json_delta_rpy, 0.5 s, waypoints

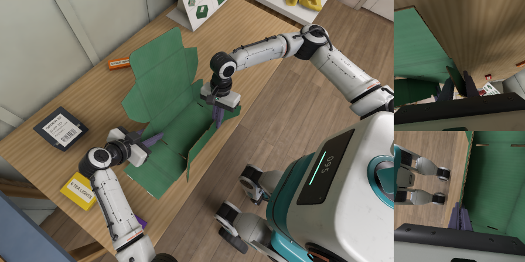R 435 -61 69, -24 16 -96, 97 6 -24, 2. L 587 121 86, 0 -75 -67, 100 -3 3, 27. Base. Camera 354 276 743, 17 -36 -92, -79 -60 9

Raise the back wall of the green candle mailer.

{"right": {"position": {"x": 1.0, "y": 1.4, "z": -1.6}, "rotation": {"roll": -0.6, "pitch": -0.1, "yaw": 0.3}, "grip": 0.00}, "left": {"position": {"x": -1.4, "y": -2.5, "z": -1.7}, "rotation": {"roll": -0.5, "pitch": 1.9, "yaw": 2.2}, "grip": 0.00}}
